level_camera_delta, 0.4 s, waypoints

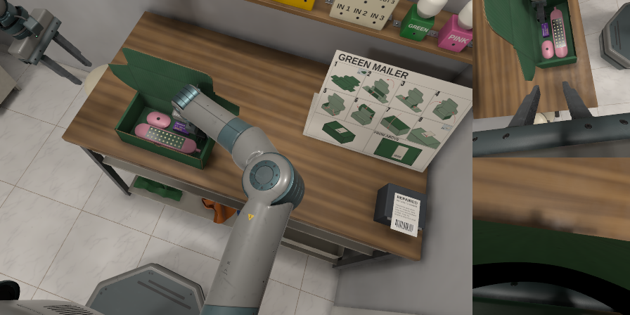R -69 918 502, 8 98 20, 94 -1 -35, 45. L -403 709 572, 38 93 3, -33 17 -93, 50. Base. Camera 1659, 4 91 41, 100 -5 0

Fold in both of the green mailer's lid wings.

R495438483 L500500500 B500500500
